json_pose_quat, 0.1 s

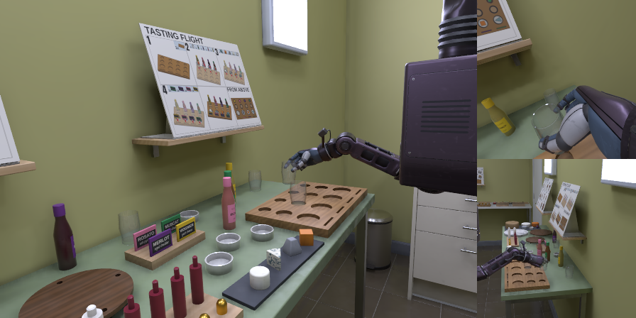R 552 -166 956, 38 75 -53, 89 -45 0, 32, tips 12 5 104, 13 61 105, 5 38 53, -8 34 48, -18 34 43. Base. Camera -90 658 1178, 73 -67 -18, -68 -73 -4
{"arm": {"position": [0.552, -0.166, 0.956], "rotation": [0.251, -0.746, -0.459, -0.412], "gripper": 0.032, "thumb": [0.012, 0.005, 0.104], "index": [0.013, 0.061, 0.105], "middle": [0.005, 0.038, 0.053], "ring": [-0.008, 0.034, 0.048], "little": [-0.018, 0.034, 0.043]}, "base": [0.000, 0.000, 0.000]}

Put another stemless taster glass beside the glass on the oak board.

{"arm": {"position": [0.498, -0.171, 0.959], "rotation": [0.272, -0.722, -0.496, -0.399], "gripper": 0.017, "thumb": [0.014, 0.028, 0.102], "index": [0.016, 0.040, 0.099], "middle": [0.005, 0.037, 0.053], "ring": [-0.008, 0.035, 0.047], "little": [-0.018, 0.035, 0.043]}}
